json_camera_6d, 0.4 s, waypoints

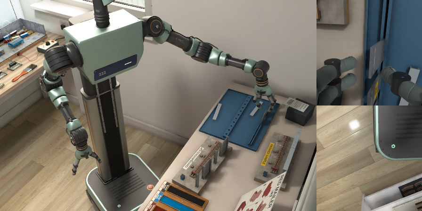R -387 328 1929, 3 77 64, 81 -39 43, 126, tips 0 -75 146, 12 74 147, -12 74 147. L 566 12 1888, 25 82 52, -82 -10 56, 30, tips 0 24 146, 12 -23 147, -12 -23 147. Base. Camera 2139, -4 -77 -64
{"right": {"position": [-0.387, 0.328, 1.929], "rotation": [-0.582, -0.505, 0.637, 0.812, -0.394, 0.430], "gripper": 0.126, "thumb": [0.000, -0.075, 0.146], "index": [0.012, 0.074, 0.147], "middle": [-0.012, 0.074, 0.147]}, "left": {"position": [0.566, 0.012, 1.888], "rotation": [-0.509, 0.565, -0.649, -0.824, -0.103, 0.557], "gripper": 0.030, "thumb": [0.000, 0.024, 0.146], "index": [0.012, -0.023, 0.147], "middle": [-0.012, -0.023, 0.147]}, "base": [0.000, 0.000, 0.000]}

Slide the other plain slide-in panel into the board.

{"right": {"position": [-0.387, 0.328, 1.929], "rotation": [-0.582, -0.505, 0.637, 0.813, -0.395, 0.429], "gripper": 0.126, "thumb": [0.000, -0.075, 0.146], "index": [0.012, 0.074, 0.147], "middle": [-0.012, 0.074, 0.147]}, "left": {"position": [0.564, 0.039, 1.910], "rotation": [-0.501, 0.571, -0.650, -0.830, -0.106, 0.547], "gripper": 0.030, "thumb": [0.000, 0.023, 0.145], "index": [0.012, -0.024, 0.147], "middle": [-0.012, -0.024, 0.147]}, "base": [0.000, 0.000, 0.000]}
